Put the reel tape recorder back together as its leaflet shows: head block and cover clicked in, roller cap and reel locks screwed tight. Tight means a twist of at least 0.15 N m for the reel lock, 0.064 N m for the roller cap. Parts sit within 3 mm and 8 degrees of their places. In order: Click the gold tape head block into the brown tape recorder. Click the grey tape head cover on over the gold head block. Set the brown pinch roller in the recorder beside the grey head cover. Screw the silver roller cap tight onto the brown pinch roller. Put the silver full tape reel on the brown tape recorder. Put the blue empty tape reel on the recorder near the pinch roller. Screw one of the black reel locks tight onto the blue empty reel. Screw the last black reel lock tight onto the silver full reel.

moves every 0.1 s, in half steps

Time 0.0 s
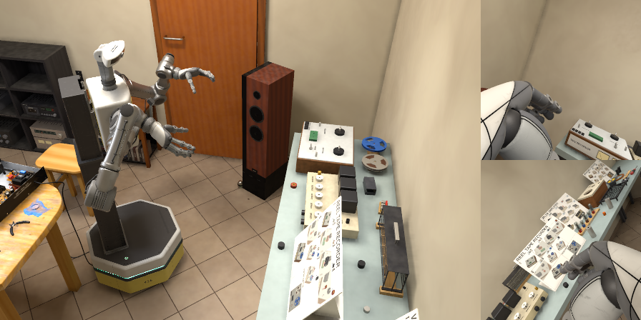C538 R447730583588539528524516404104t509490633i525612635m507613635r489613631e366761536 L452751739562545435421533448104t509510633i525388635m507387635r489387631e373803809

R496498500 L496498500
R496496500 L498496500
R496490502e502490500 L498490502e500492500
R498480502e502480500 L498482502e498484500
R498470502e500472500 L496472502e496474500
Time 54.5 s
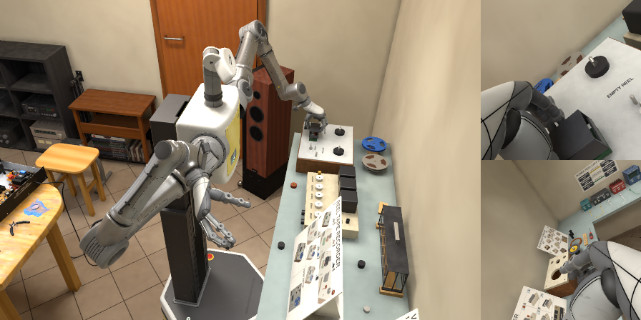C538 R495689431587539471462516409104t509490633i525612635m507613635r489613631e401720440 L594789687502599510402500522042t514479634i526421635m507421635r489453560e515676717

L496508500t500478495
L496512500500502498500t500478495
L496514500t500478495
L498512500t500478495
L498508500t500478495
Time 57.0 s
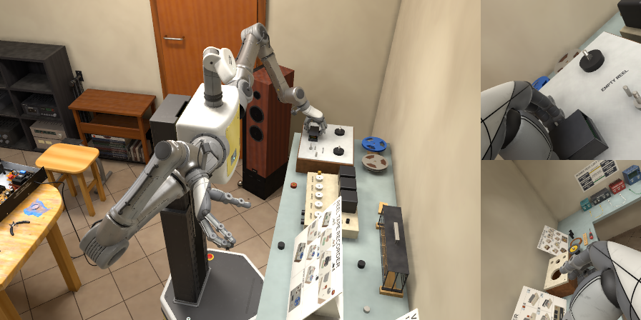C538 R495689431587539471462516409104t509490633i525612635m507613635r489613631e401720440 L593794687504599510403501523041t514478634i526421635m507421635r489453560e517679718

Lt505457484
Lt505457484
Lt505457484
Lt502477495i499512498m499512497
Lt500501500i500501500m500501500
Li500499500m500499500
hold
Lt500500499i500500499
Li500499500m500499500
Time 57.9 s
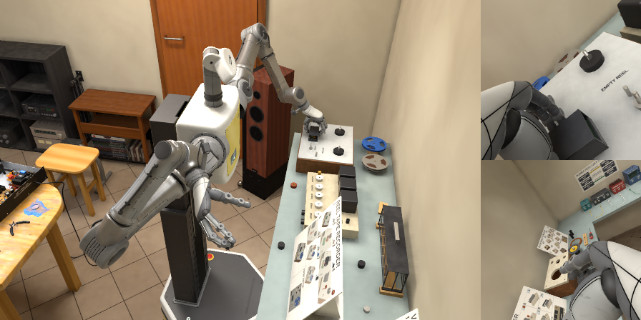C538 R495689431587539471462516409104t509490633i525612635m507613635r489613631e401720440 L593794687504599510403502523045t514480634i526419635m507419635r489453560e517679718

L500490500t499504500i500496500m500496500
L500478500t499509500i499491500m500492499r500502505
L498458500m500491500r500501505
L498440500t499504500i500496500m500496500r500501506
L498436500r501501506e464464494
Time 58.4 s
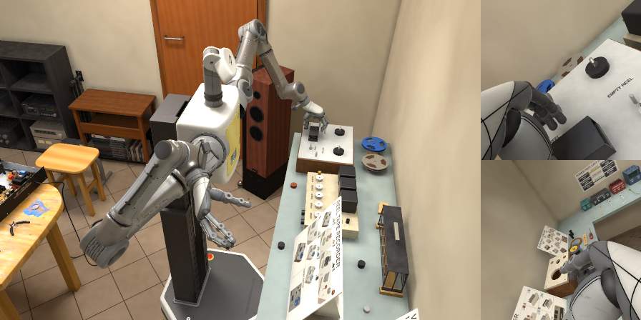C538 R495689431587539471462516409104t509490633i525612635m507613635r489613631e401720440 L593788688504599510403502523062t512488633i525410635m507410635r489455565e513674717

L498450500i500501500e470474495
L500470498r500501504e482484497
L500488500r500501502
L500496500
hold
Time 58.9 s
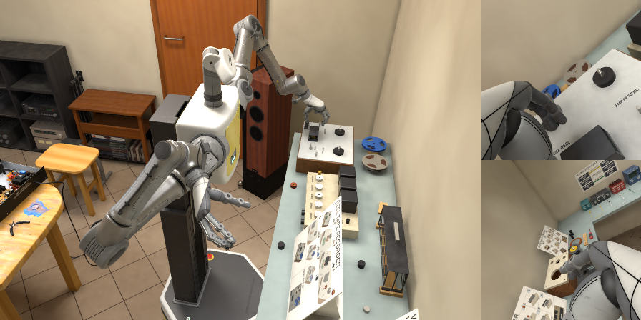C538 R494689431587539471462516409104t509490633i525612635m507613635r489613631e401720440 L593779687504599510403502523062t512488634i526411635m507410635r489457571e509670716

hold
L498500500
R498494500e498494502 Le504500502
R498486500e498486502
R498480500e500482500 Le512494503
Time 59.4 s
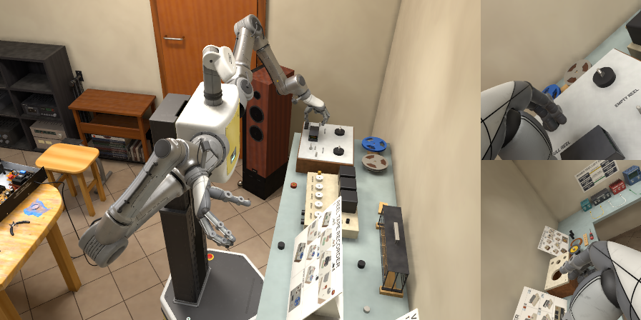C538 R494687431587539471462516409104t509490633i525612635m507613635r489613631e401718441 L593779687504599510403502523062t512488634i526411635m507410635r489457571e509670716

R498476500e500478500 Le514492503
R500472500e500470500 Le518490505
R500466500e500466500 Le520488505
R498462500e500464500 Le524486503
R498460500e498460500 Le524486503
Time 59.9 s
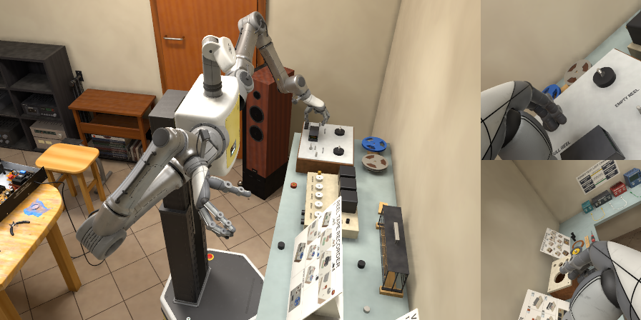C538 R495678431587539471462516409104t509490633i525612635m507613635r489613631e401710440 L593779687504599510403502523062t512488634i526411635m507410635r489457571e514666717

R498458500e498458500 Le524486501
R498456500e500458500 Le524484501
R498458500e500458500 Le524486501
R498460498e500460500 Le524486501
R498460498e500462502 Le522486501
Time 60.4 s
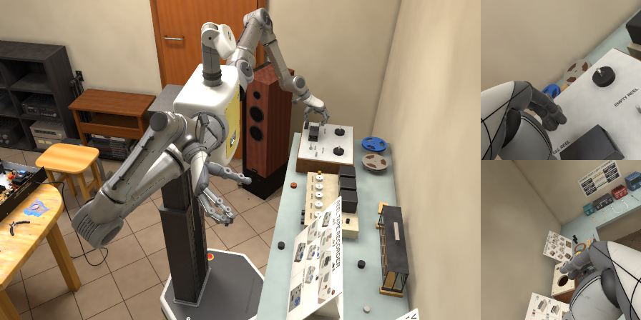C538 R495668431587539471462516409104t509490633i525612635m507613635r489613631e401699440 L593779687504599510403501523062t512488634i526411635m507410635r489457571e520662718

R498462500e500464502 Le520488501
R498468500e498468502 Le516490501
R496474500e498474500 Le514492499
R496478500e500480500 Le510494498
R498484500e502484498
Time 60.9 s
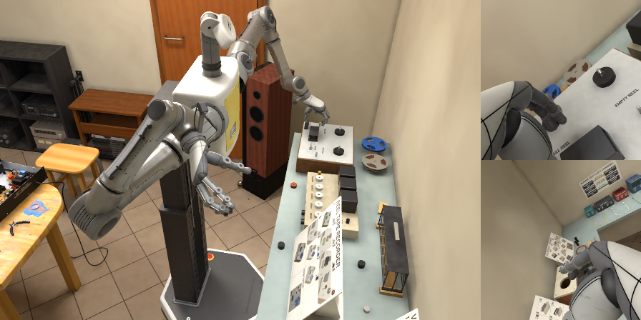C538 R494660431587539471462516409104t509490633i525612635m507613635r489613631e401691441 L594779687504599510403502523062t512488634i526411635m507410635r489457571e524660718

R498490500e500490500 L498496500
hold
hold
hold
hold
L498486500t501496500i500503500m500503500
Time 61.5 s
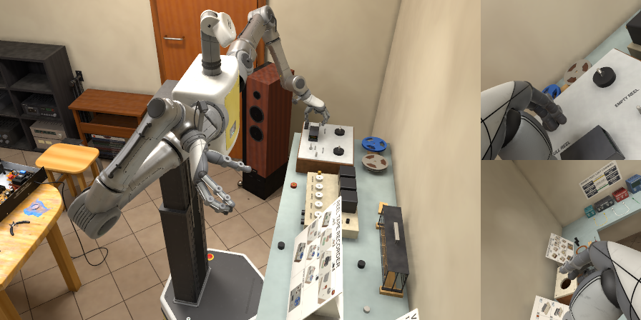C538 R495659431587539471462516409104t509490633i525612635m507613635r489613631e401690441 L593779687504599510403502523062t512488634i526411635m507410635r489457571e525660718

L496474498t501494500i500505500m500505500
L492462492504502496500i500505500m500505500
L489456482506506494500t501496500i500505500m500505500
L481458467510512488500t501497500m500504500
L476466457515514485500t500491500i500504500m500505499r500500499
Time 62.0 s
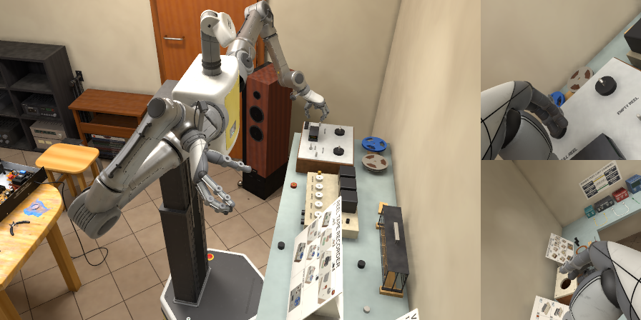C538 R494659431587539471462516409104t509490633i525612635m507613635r489613631e401690441 L592770684509599514404505527048t513481634i526418635m507417635r489457571e521654718

L472476449517518481500t500500501i500501500m500501500r499500500
L468484443517518477500t500498500i500502500m500502500r499500500
L466490441517518475500t500502500i500499500m500499500r500500501
L467492439515518477500t500501500r501500500
L465494436513520477500m500499500
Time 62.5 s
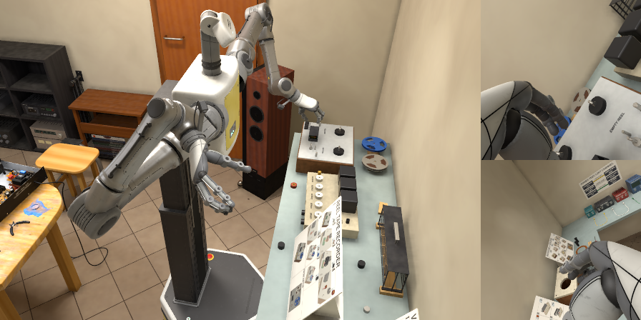C538 R494659431587539471462516409104t509490633i525612635m507613635r489613631e401690441 L586765671529592526411517542043t514479634i525420635m507419635r489457571e522657718

L463494432513522477500
L461496428509524482500
L459500426504526490500e526538495
L461506428500530500500
L467512433498532508500
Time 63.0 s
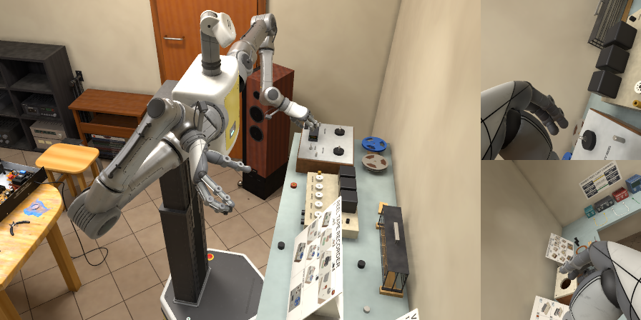C538 R494659431587539471462516409104t509490633i525612635m507613635r489613631e401690440 L576764652549584524425525562045t514479634i526419635m507419635r490457571e528668718

L472524443495532514500
L478538453493530520500
L482548461493530522500
L485556467495530524500
L485558469497528524500
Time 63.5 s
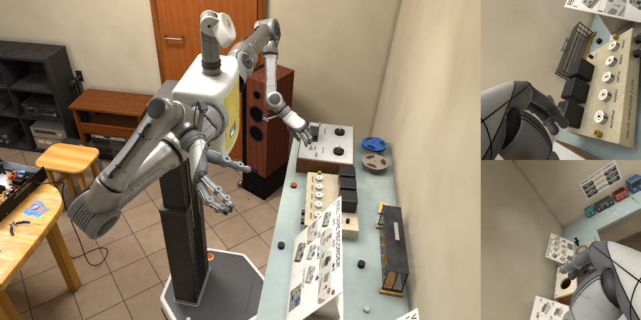C538 R494659431587539471462516409104t509490633i525612635m507613635r489613631e401690440 L570775637539592507444518581045t514479634i526419635m507419635r490457571e532673716

L485558467497528524500
L487558467499528524500e539530482
L487558467501526524500
L485558465501526524500
L485558465501526524500
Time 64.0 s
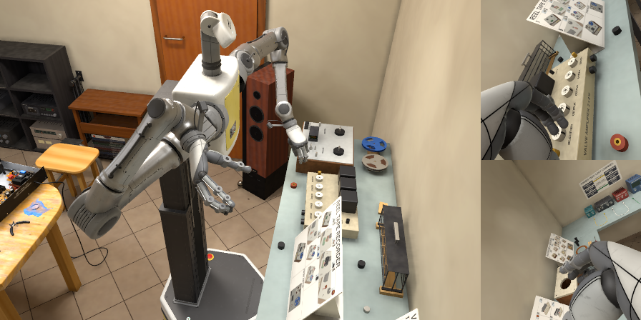C538 R495659431587539471462516409104t509490633i525612635m507613635r489613631e401690440 L565792628519598499463508593045t514479634i526419635m507419635r490457571e542683712

L485558467503526522500
L485560469505524520500
L489556472503522518500
L491550478503518514500
L492540490502512508500
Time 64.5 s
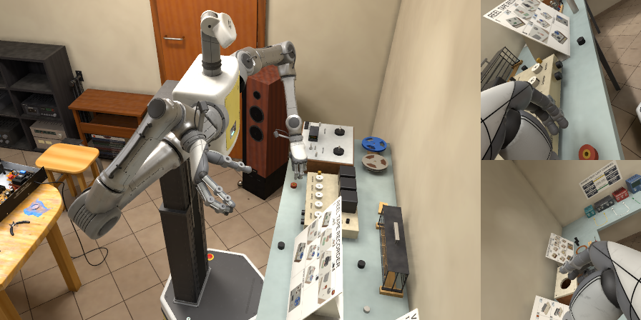C538 R495659431587539471462516409104t509490633i525612635m507613635r489613631e401690440 L562807620501600500483500599045t514479634i526419635m507419635r490457571e550697704

L496526496500506502500
L496514500500502500500
hold
hold
hold
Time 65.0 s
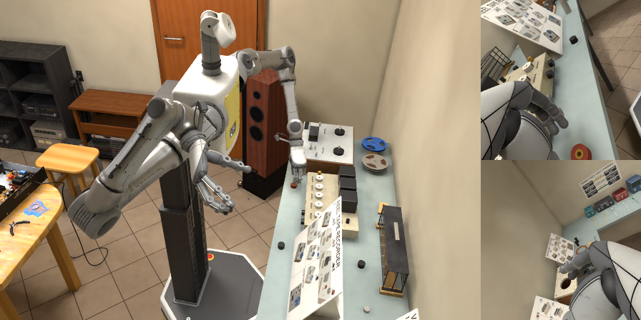C538 R494659431587539471462516409104t509490633i525612635m507613635r489613631e401690440 L561811619500600500486500599045t514479634i526419635m507419635r490457571e549701704

L500506500t501497500i500503500m500503500
L498516502t500495500i500502500m500502500
L498526502t501483497i499507499m500507498r500500498
L498532500t500499500i500502500m500501500r499500500
L500536500m500500501r500500501
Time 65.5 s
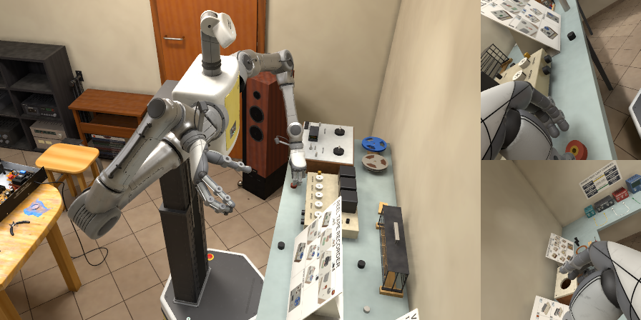C538 R495659431587539471462516409104t509490633i525612635m507613635r489613631e401690440 L562816619500600500486500599029t515469633i525424635m507424634r490457570e546706703

L498534500
L498524502
L498516502
hold
L498502502
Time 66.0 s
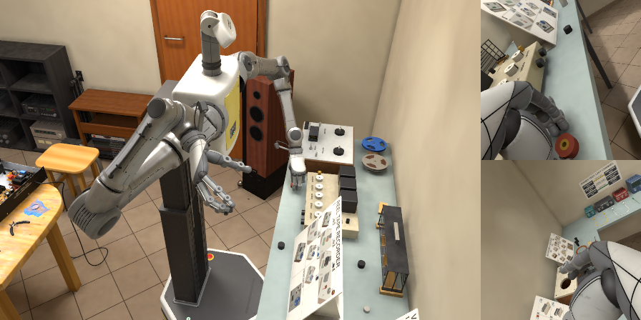C538 R495659431587539471462516409104t509490633i525612635m507613635r489613631e401690440 L562823619500600500486500599037t514476634i525423635m507422635r490457572e543713703

hold
hold
Lt500498500i500501500m500502500
Lt501495500i500504500m500505500
Lm500505500
L498500500500502500500t501496500i500504500m500505500
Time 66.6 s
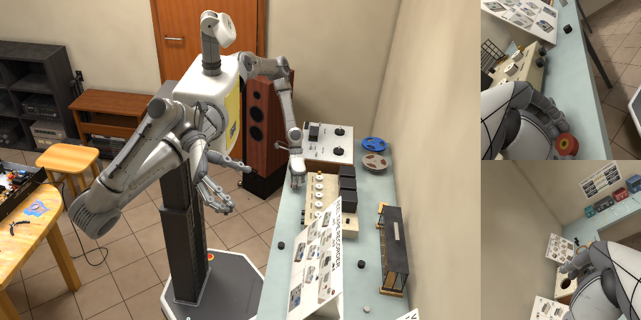C538 R495659431587539471462516409104t509490633i525612635m507613635r489613631e401690440 L562823619500600500486500599029t515471634i525427635m507427636r490457572e543713703

Lt501496500i500504500m500505500
Li500504500m500506500
L498498502t501496500i500504500m500506500
Lt500497499i500501500m500502499
Lt501488497i499504499m500504498r500500498
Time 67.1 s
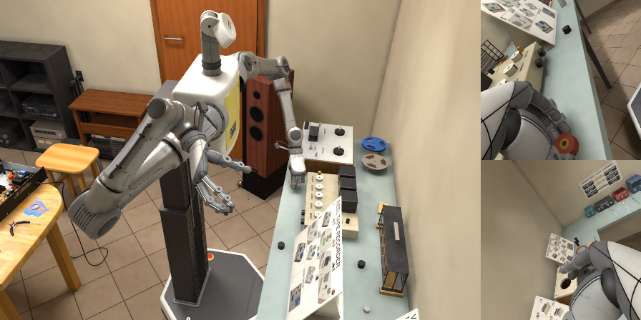C538 R495659431587539471462516409104t509490633i525612635m507613635r489613631e401690440 L562823619500600500487500599023t515470634i526430636m507432636r490457572e543713703

Lt502481494i499508497m499508496r500500497
Lt502479494i499510497m499510496r500500497
Lt502479494i499511497m499511496r500500497
L498496500t502480494m500510496r500500497
L498488500t501480494i498512497r500500497
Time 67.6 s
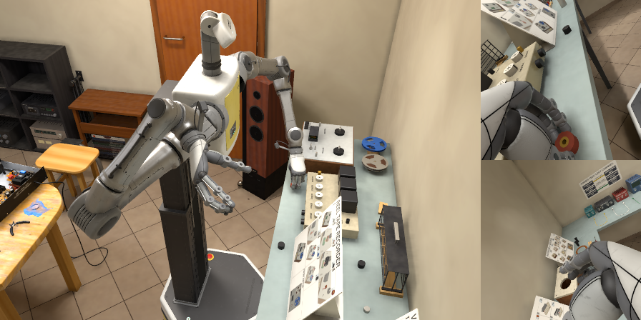C538 R495659431587539471462516409104t509490633i525612635m507613635r489613631e401690440 L561823619500600500487500599020t516467634i526430635m506433635r490457567e543713703

L498474502t501480493r500500497
L500452502t501480493r500499497
L502434504500502500500t501480493r500499497
L509422514t501480493r500499497
L515418529500504502500t501480493e485432531
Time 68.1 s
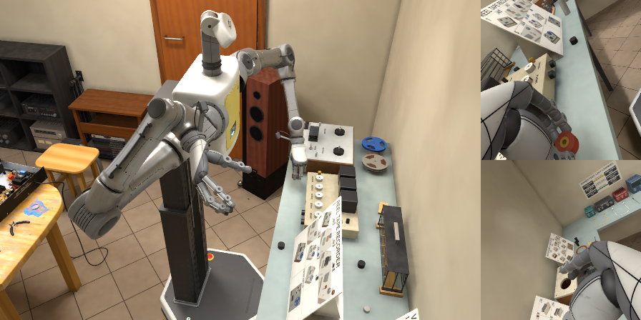C538 R495659431587539471462516409104t509490633i525612635m507613635r489613631e401690440 L563807621500600500488500599020t516467634i526430636m507433635r490455562e548699705

L524422545500504502500t501480494r499499498
R496498502 L533432561500506500500t501480494r499498499
L541438572500506500500t501480494
L545446576500504500500t501480493
L547450578500504500500t501480493
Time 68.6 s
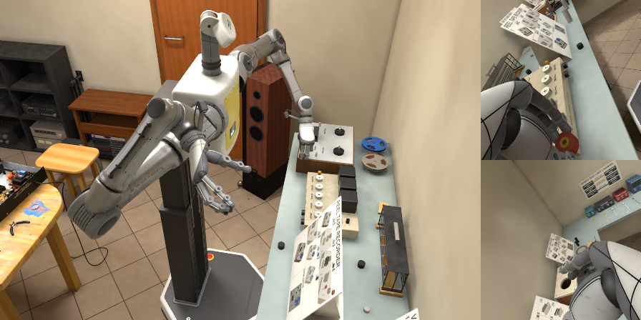C538 R494659431587539471462516409104t509490633i525612635m507613635r489613631e401690440 L573790639500600500492500600020t516467634i526430636m507433635r489453560e536685714

L547454578500506500500t501480493m499509496
L547464578500506500500t501480493
L545476576500504500500t501480494
L537494566500504500500t501480494i498512496
L530510551t501480494
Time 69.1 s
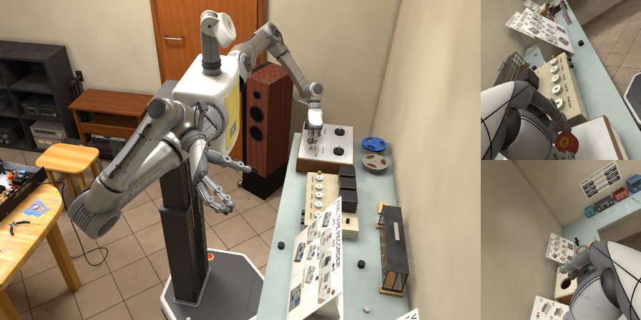C538 R495659431587539471462516409104t509490633i525612635m507613635r489613631e401690440 L583784656500600500497500600020t516467634i526430636m506433635r489453560e531679717

L517518531t501480494
L507516514t501480493
L502510504t501480493
Lt501480493
Lt501480493
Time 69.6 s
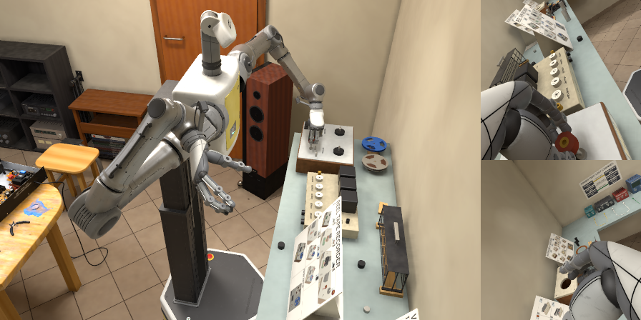C538 R495659431587539471462516409104t509490633i525612635m507613635r489613631e401690440 L586787661500600500497500600020t516467634i526430635m506433635r489453560e532682716

Lt501480494
L498498500500502500500t501480494m501508497
L498502500t501480494
L498508502500500502500t501480493
L498514502498500504500t501480493
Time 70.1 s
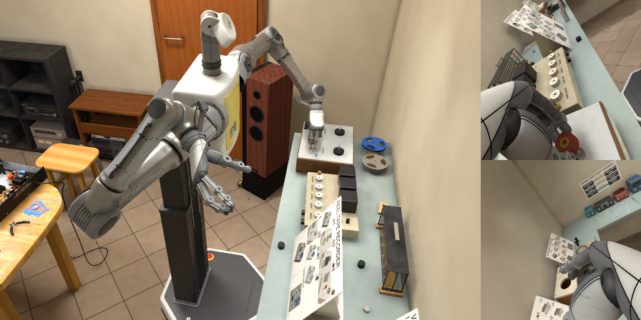C538 R495659431587539471462516409104t509490633i525612635m507613635r489613631e401690440 L586789661499600500498500600020t516468634i526431635m507433635r489453560e532683716

L500514502t501480493m499508497
L498514500t501480494
L498510500t501480494
Lt501480494i497512496
L498500500t501480494
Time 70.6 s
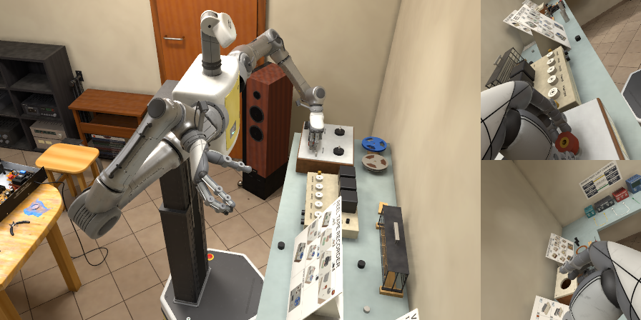C538 R495659431587539471462516409104t509490633i525612635m507613635r489613631e401690440 L586792661498600499498501600020t516468634i526430635m507433635r489453560e533686716

Lt501480494
Lt501480493
Lt501480493
L498502500t501480493
L498508500t501480494
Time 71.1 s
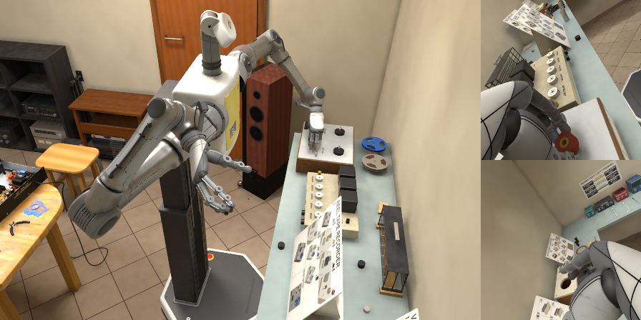C538 R495659431587539471462516409104t509490633i525612635m507613635r489613631e401690440 L586792661498600499498501600020t516468634i525430635m507433635r489453560e533687716

L498514500t500480494
L498518500t500480494
L498516500t500480493
L498510500t500480493
L496504500t500480493
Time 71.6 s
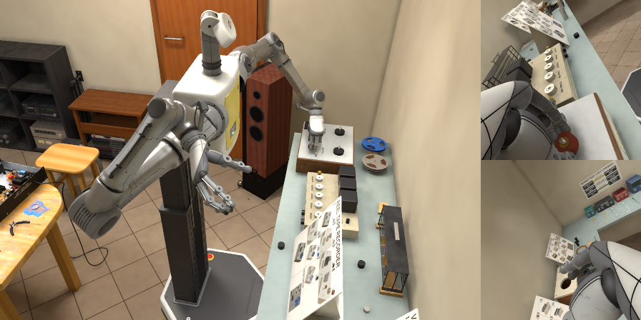C538 R495659431587539471462516409104t509490633i525612635m507613635r489613631e401690440 L586796661498600499498501600020t516468634i525430635m507433635r489453560e534690715

Lt500480494
Lt500480494
Lt500480493
Lt500484496i499509498m500505498
Lt500495499i500503499m500502499
L498500500500498500500t500501500i500499500m500499500
hold
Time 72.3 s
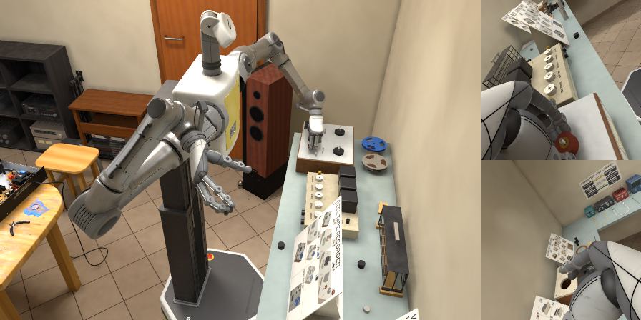C538 R495659431587539471462516409104t509490633i525612635m507613635r489613631e401690440 L586796661498600499497501600022t515469634i526430635m507433635r489453560e534690715

L498500502500500500500i499499500m500499500
Lt500501500i500499500m500499500
L498498500t500503500i500497500m500497500
L498486500t499507500i500493500m500491500r500501503
L498470500t499507500i500493500m500489500r500501506
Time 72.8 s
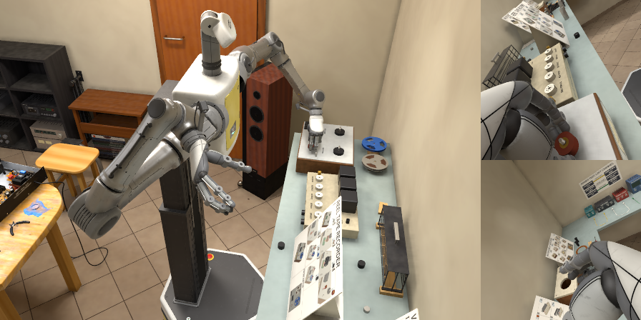C538 R495659431587539471462516409104t509490633i525612635m507613635r489613631e401690440 L586796661498600499497501600028t515472634i525427635m507430635r489453560e533689715

L498448500m500493500
L498434498r500501506
L498440500r501502505
L498458500
L498478500r500501502
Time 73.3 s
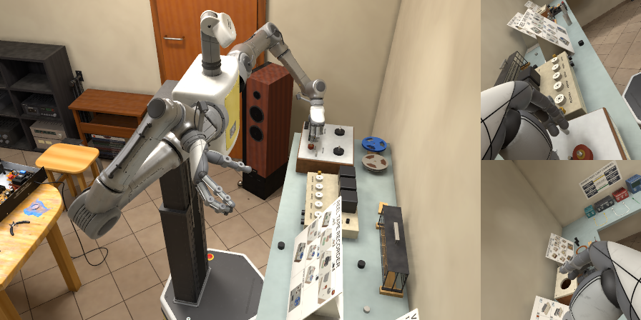C538 R495659431587539471462516409104t509490633i525612635m507613635r489613631e401690440 L586783661498600499497501600041t514478634i525421635m507421635r489456570e532679717

hold
Lr500500501
hold
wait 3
L496500500
hold
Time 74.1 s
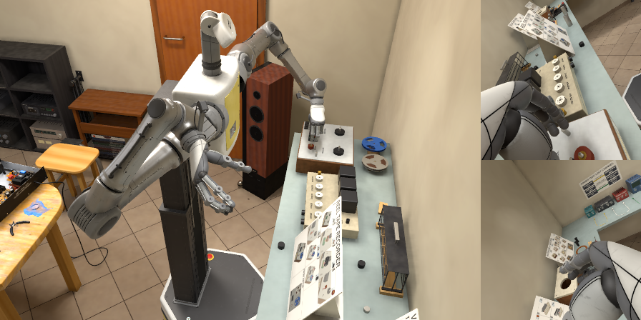C538 R495659431587539471462516409104t509490633i525612635m507613635r489613631e401690440 L586781661498600499497501600041t514478634i525421635m507421635r489456571e531678717

hold
hold
Le506492498
Le514478495
Re500500500 Le520472491
Le520472489
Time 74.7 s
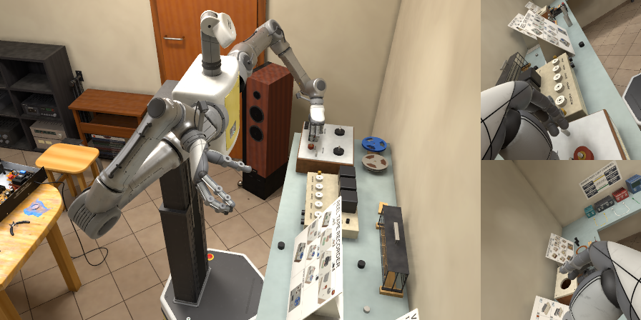C538 R495659431587539471462516409104t509490633i525612635m507613635r489613631e401690440 L586781661498600499497501600041t514478634i525421635m507421635r489456571e534675716

Re500502500 Le522474489
Le520472489
Le523474487
Le525476485
Le521476487
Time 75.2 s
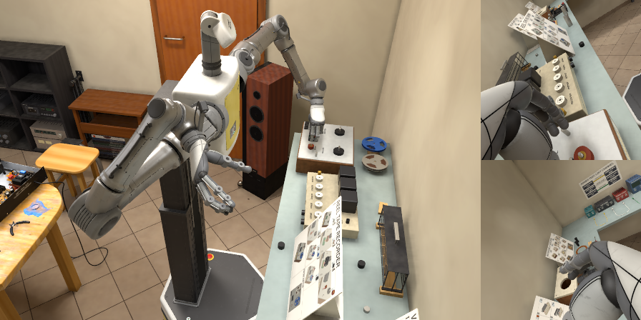C538 R495659431587539471462516409104t509490633i525612635m507613635r489613631e401690440 L586782661498600499497501600041t514478634i525421635m507421635r489456571e540668713

Le521476487
Le523478485
Le525478483
Le523476483
Le527474479
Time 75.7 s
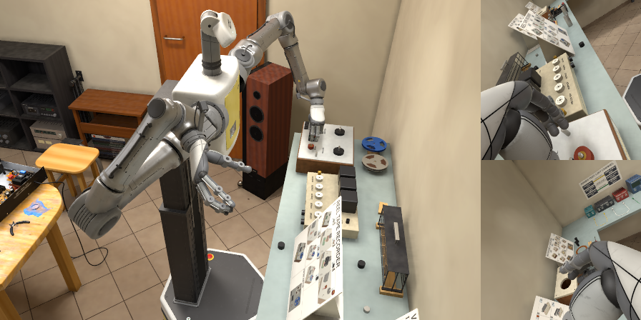C538 R495659431587539471462516409104t509490633i525612635m507613635r489613631e401690440 L586782661498600499497501600041t514478634i525421635m507421635r489456571e546662709

hold
hold
hold
hold
hold
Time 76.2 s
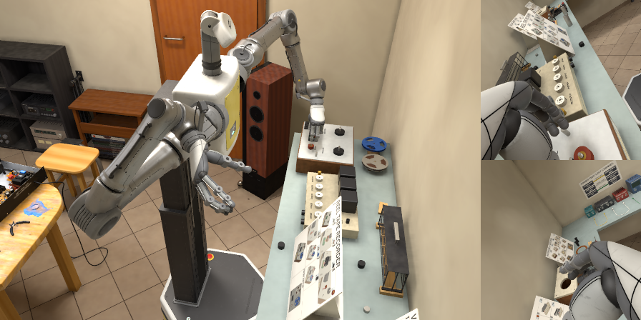C538 R495659431587539471462516409104t509490633i525612635m507613635r489613631e401690440 L586781661498600499497501600041t514478634i525421635m507421635r489456571e548660707

hold
R498504500 L498496500
R496512500e498512500 L498496500e498498498
R496520500e500520500 Le494502500
R496526500e500528498 Le488508503
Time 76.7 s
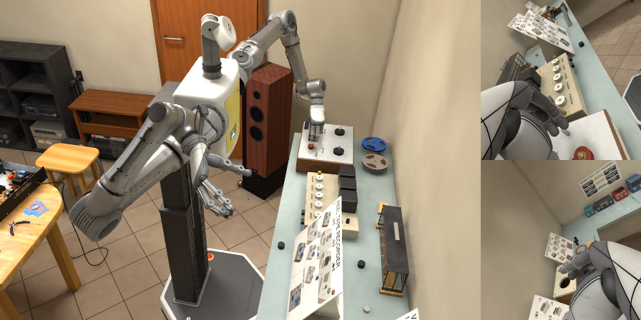C538 R495662431587539471462516409104t509490633i525612635m507613635r489613631e401692441 L586781661498600499497501600041t514478634i525421635m507421635r489456571e547660707

R498530500e500532500 Le486510503
R496536500e500536500 Le484514505
R496536500e500536498 Le482516505
R498534500e500534498 Le482518505
R498528500e502528498 L498498500e484516505
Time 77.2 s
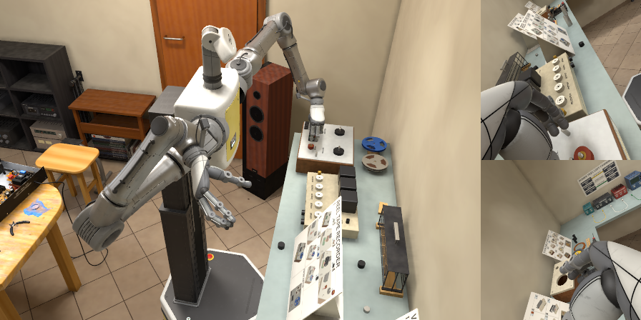C538 R495671431587539471462516409104t509490633i525612635m507613635r489613631e401702440 L586781661498600499497501600041t514478634i525421635m507421635r489456571e542664709

R496520500e500522500 Le490514504
R496514500e500514502 L498502502
L498500502
hold
hold
L498488498i500501500
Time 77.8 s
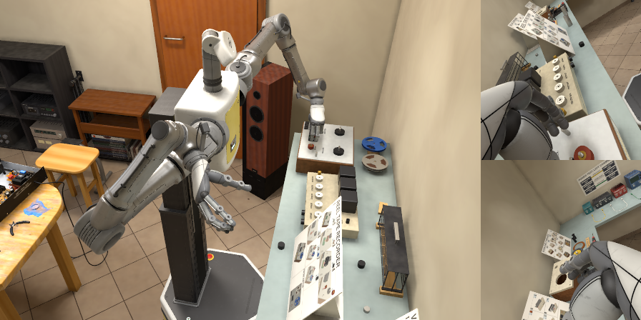C538 R495674431587539471462516409104t509490633i525612635m507613635r489613631e401705441 L586781661498600499497501600041t514478634i525421635m507421635r489456571e541665709

L498472498500502500500t500499500m500501500
L498450500t501492499i500504499m500504499r500500498e463492516
L498432500t500499500i500501500m501500500r500501500e449492522
L494420492500502498500t500493499i500504499m500503499r500500499e445494522
L495418478498502496500t500502501i500499501m500500501r500500501e449496518
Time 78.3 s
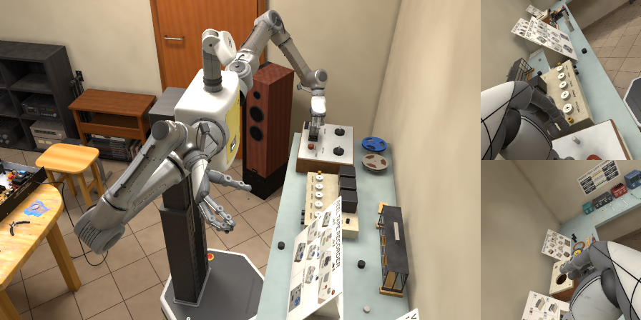C538 R495674431587539471462516409104t509490633i525612635m507613635r489613631e401705441 L586767660499600499499501600035t515474634i525424635m507423635r489457571e530663713

L494434458496502494500e465500513
L493452436492502490500
L489470417491502486500
L488482403491502482500t500501500
L486488397489502482500
